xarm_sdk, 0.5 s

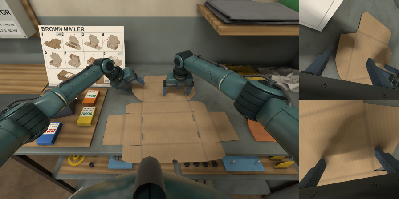R 642 -134 16, 14 0 -99, 4 -100 0, 109. L 660 73 45, 36 -50 -79, 4 -83 55, 80. Base. Head 0 46. Camera 108 0 514, 70 0 -71, 0 -100 0
right.set_servo_cartesian([641.9, -133.8, 15.9, 179.9, -7.9, 2.2])
right.set_gripper_position(846)
left.set_servo_cartesian([660.2, 72.7, 45.1, 145.1, -16.5, 13.7])
left.set_gripper_position(616)
base.move(0.0, 0.0, 0.0)
head.move(0.0, 45.8)

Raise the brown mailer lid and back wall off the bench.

right.set_servo_cartesian([641.0, -132.3, 4.9, 179.4, -7.7, 2.3])
right.set_gripper_position(850)
left.set_servo_cartesian([663.5, 43.4, 51.9, 126.4, -11.8, 18.9])
base.move(0.1, 0.1, 0.0)
head.move(0.1, 45.7)
